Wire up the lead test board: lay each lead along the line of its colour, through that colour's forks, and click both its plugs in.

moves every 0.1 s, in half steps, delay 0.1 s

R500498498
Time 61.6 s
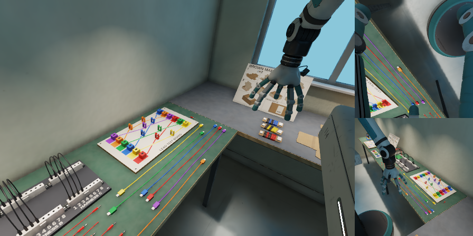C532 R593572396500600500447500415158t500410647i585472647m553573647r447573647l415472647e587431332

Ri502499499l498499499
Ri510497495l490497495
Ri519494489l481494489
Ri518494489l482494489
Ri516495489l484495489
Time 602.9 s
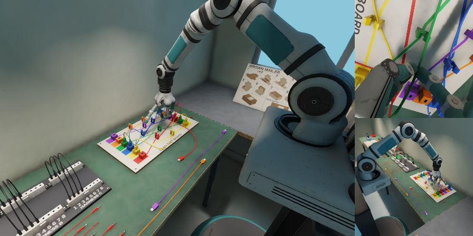C532 R488628453500600500458500591072t500494645i611464630m505507646r431595629l489498648e537492401

hold
hold
R502510496
R504524496
R504528496
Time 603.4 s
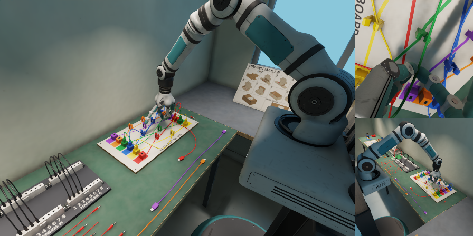C532 R488630453500600500458500591072t500494645i611464630m505507646r431595629l489498648e536493401

R504524498
R502520500
R502518500
R502518500
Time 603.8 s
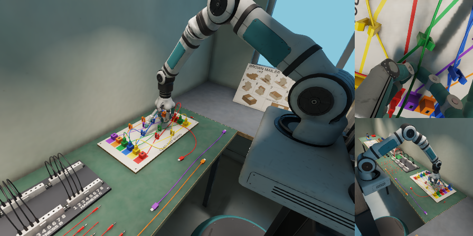C532 R488636453500600500458500591072t500494645i611464630m505507646r431595629l489498648e535496403

R500516500
R500510500
hold
R502498498
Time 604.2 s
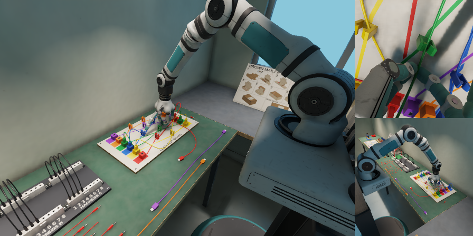C532 R488639453500600500458500591072t500494645i611464630m505507646r431595629l489498648e534499404

hold
hold
R502500498
R504502498
hold
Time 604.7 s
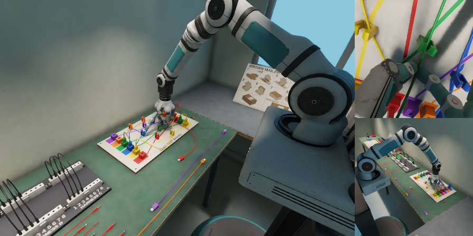C532 R488639452500600500458500591072t500494645i611464630m505507646r431595629l489498648e534499404

hold
hold
Rt500493500m503504501l495497501
hold
Rt500493500l495497500
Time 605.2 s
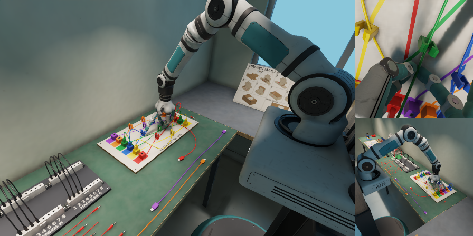C532 R489639452500600500458500591075t500491645i611464630m506508647r431595629l487497648e534499404

Rt500491501m503504501l495498500
Rt500490501m503504500l495498500
Rt500490502m503504500l495498500
Rm503504500l495498500
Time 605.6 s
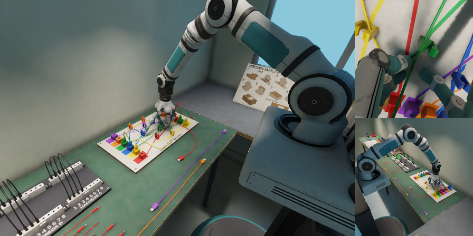C532 R489639452500600500458500591087t500480646i611464630m510513647r431595629l481494648e534499404

Rm503504500l495498500
Rt500499500m503504500l495498500
Rm503504500l495498499
Rl496499499
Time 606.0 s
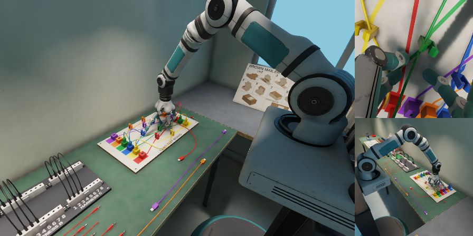C532 R489639452500600500458500591093t500476647i611464630m513518647r431595629l476492648e534499404

Rl498500499
R500494498
R500470498
R500444498
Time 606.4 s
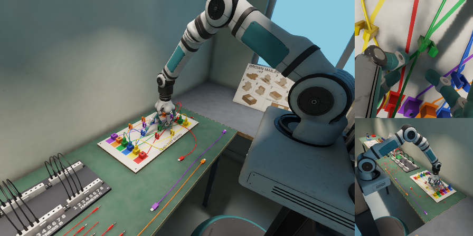C532 R488638452500600500458500591095t500476647i611464630m515520647r431595629l473492647e534499404

R499420490m500500499
R500410480
R500418478
R500438482
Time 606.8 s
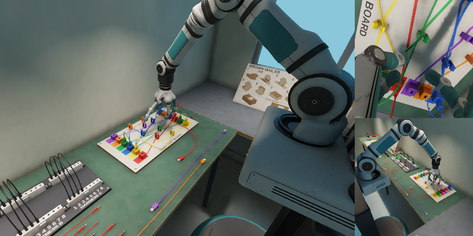C532 R488621450500600500458499591095t500476647i611464630m514520646r431595629l473492647e538488398

R501466490
hold
hold
hold
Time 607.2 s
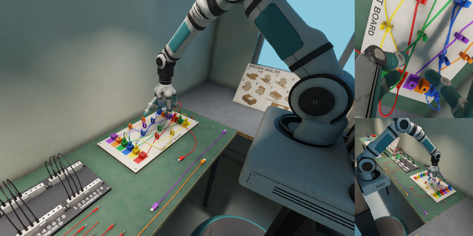C532 R488615448500600500458500591095t500476647i611464630m514520646r431595629l473492647e540482395

R502498500t500504500m498497500l495498499
Rl491497501
Rl488496503
Rl488496503
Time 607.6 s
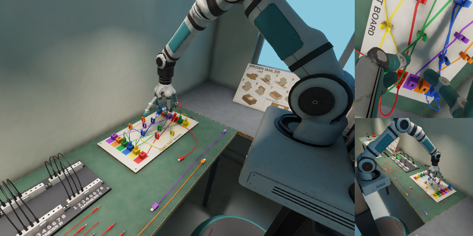C532 R488615448500600500458500591091t500479647i611464630m513518646r431595629l468490647e540483395

Rm499499500l488496502
Rl488496502
Rl488496501
Rl488496501
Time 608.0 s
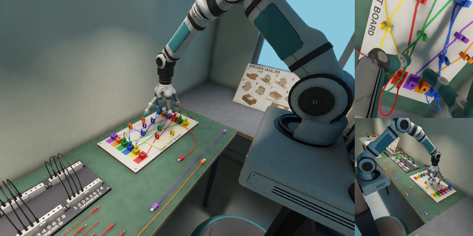C532 R488615448500600500458500591090t500480647i611464630m512516646r431595629l453485650e540483395

Rl488496500
Rl488496499
Rl488496499
Rl488496498
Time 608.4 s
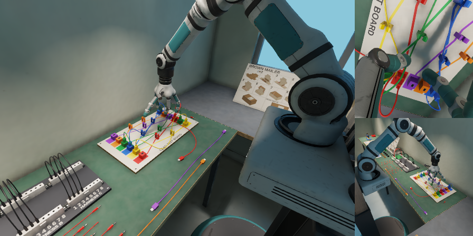C532 R488615448500600500458500591089t500480647i611464630m512516646r431595629l439480650e540483395

R503498494l488496498
R513496473l488496497
R525496448500498500500l488496497
R536494425498498498500l488496496
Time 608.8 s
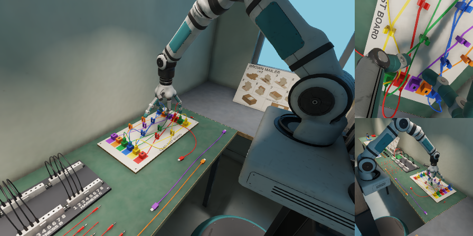C532 R490615444500600500458500591089t500480647i611464630m512516646r431595629l424476648e541481394

R541494412l488496496
R544494406498498500500l488496495
R546498406498498500500l488496494
R546508410498498498500l488496494
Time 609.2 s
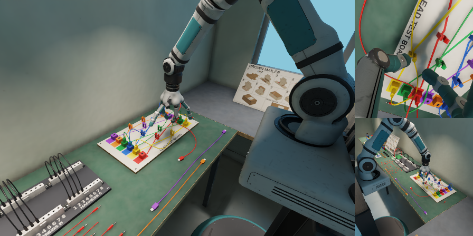C532 R498614425501600499456501590089t500480647i611464630m512516646r431595629l410471643e545472385

R545520414l489496493
R545536418496498498500l489496493
R546550424l489496492
R541564438
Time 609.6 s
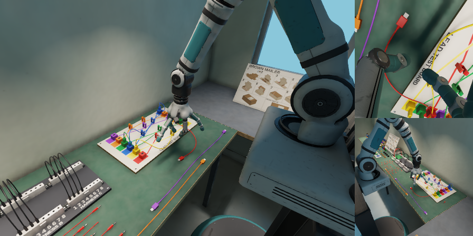C532 R508620406502600498455503589089t500480647i611464630m512516646r431595629l396466635e546468378

R531570451498498500500l494498495
R519564474
R509552491
R504530498
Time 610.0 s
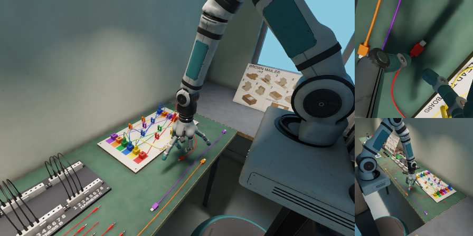C532 R513635397503600497454504589089t500480647i611464630m512516646r431595629l390464631e538474381

R502508500
R500498502500500500500
hold
R502498500
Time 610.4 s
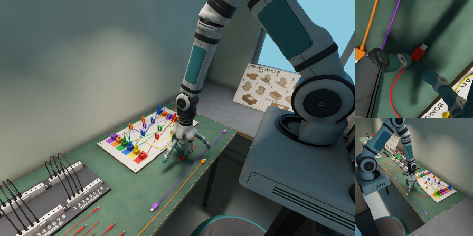C532 R513637397503600497454504589089t500480647i611464630m512516646r431595629l390464631e536477382

R502502500
R502520502500504500500
R502538502500506500500
R504538500
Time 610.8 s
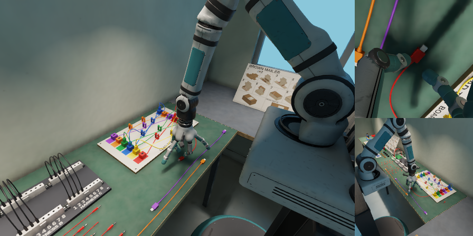C532 R513641398503600497456504590089t500480647i611464630m512516646r431595629l390464631e535479383

R504528500
R502514500
hold
Rm501501501
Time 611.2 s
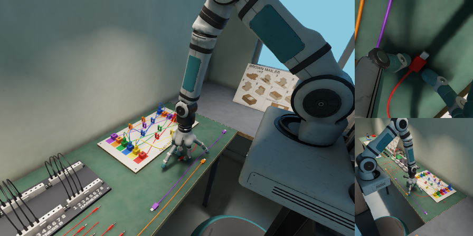C532 R513646398503600497457504590089t500480647i611464630m511516646r431595629l390464631e531484386

Rm501502502
Rt500504500m497495500
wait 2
Rm497495500
Rt500501500m497495500
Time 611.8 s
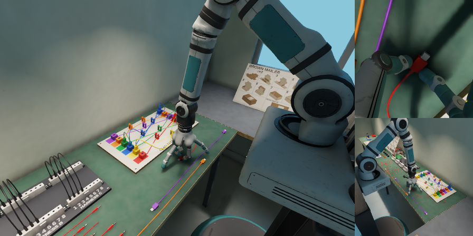C532 R513646398503600497457504590084t500483647i611464630m509512646r431595629l390464631e531484386

Rt500502500
Rt500503499m498495499
Rt500505498m498495499
Rt500506497m498495498
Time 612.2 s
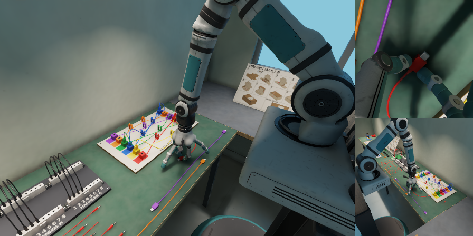C532 R513646398503600497457504590082t500482648i611464630m507510647r431595629l390464631e531484386

Rt500507496
Rt500508495m499496497
Rt500508495m500497498
hold
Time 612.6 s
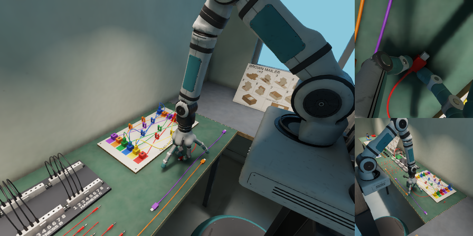C532 R513645398503600497457504590082t500484646i611464630m507510647r431595629l390464631e531484386

Rt500505497m500496497
R502500500t500504499m499494497
R502496502t500502500m498493496
R502492502t500501502m498491497
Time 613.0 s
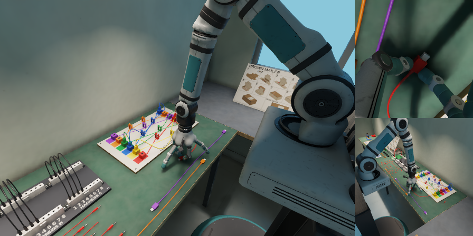C532 R514646398503600497457504590082t500485645i611464630m508512647r431595629l390464631e531484386

R502488500
R502482500
R500476500t500502497m497501500
R502470500t500501497m496502500
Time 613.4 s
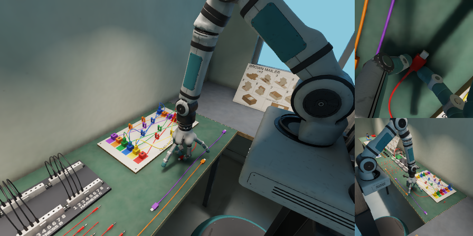C532 R514643398503600497457504590083t500482649i611464630m508509647r431595629l390464631e533482385

R502462500t500500496m496502499
R502460500t500503496
R502464500t500504497m500497498
R502480500t500506499m502495498
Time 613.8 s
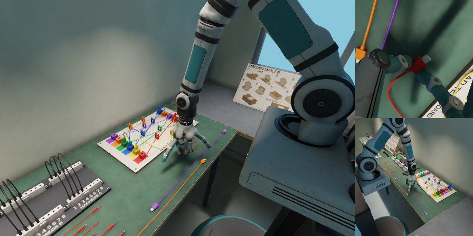C532 R513636398503600497457504590083t500482645i611464630m505512647r431595629l390464631e537476382

hold
R502498500
Rt500499503m500496500
Rt500497504m499494499
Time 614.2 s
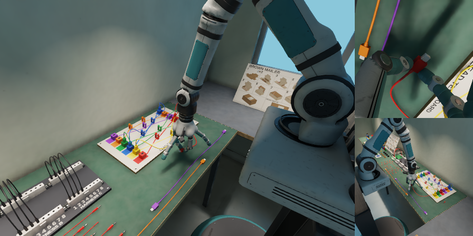C532 R513633398503600497457504590082t500485645i611464630m508512647r431595629l390464631e538474381

Rt500497503m498493498
Rm497492497
Rt500503497m496494496
Rt500505495m497497497
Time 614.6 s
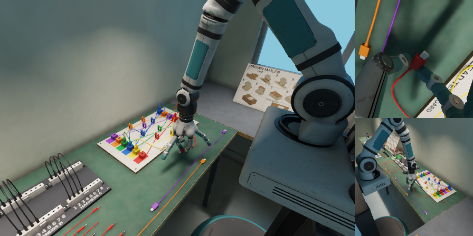C532 R513633398503600497457504590083t500480650i611464630m507508647r431595629l390464631e539474381

hold
hold
hold
R488480485500498500500
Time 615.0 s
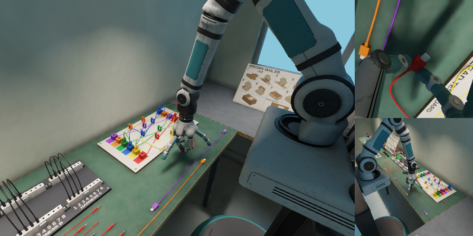C532 R513633398503600497457504590082t500482647i611464630m506509646r431595629l390464631e539474381

R473460469500494502500
R462442456502492502500
R457434449502490502500
R453430447500488502500
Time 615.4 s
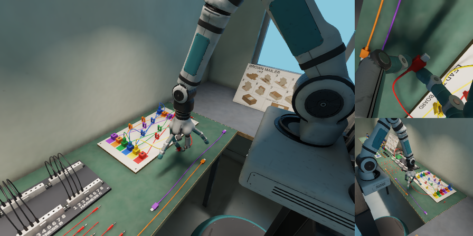C532 R508626392503600498453503588082t500482646i611464630m506510646r431595629l390464631e541469373

R453428447500488500500
R453428449500490500500
R453430449500490502500
R450430455500488502500
